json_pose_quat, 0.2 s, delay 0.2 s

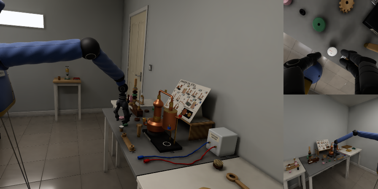R 907 31 95, -1 1 -100, 51 -86 -1, 58, tips 0 -41 176, 15 39 178, -15 39 178. Base. Camera 543 -1336 656, 35 91 -23, 94 -34 7
{"arm": {"position": [0.907, 0.031, 0.095], "rotation": [0.006, -0.964, -0.265, 0.001], "gripper": 0.058, "thumb": [0.000, -0.041, 0.176], "index": [0.015, 0.039, 0.178], "middle": [-0.015, 0.039, 0.178]}, "base": [0.000, 0.000, 0.000]}

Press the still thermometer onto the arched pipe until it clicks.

{"arm": {"position": [0.907, 0.027, 0.052], "rotation": [0.005, -0.964, -0.265, -0.001], "index": [0.015, 0.040, 0.178]}}
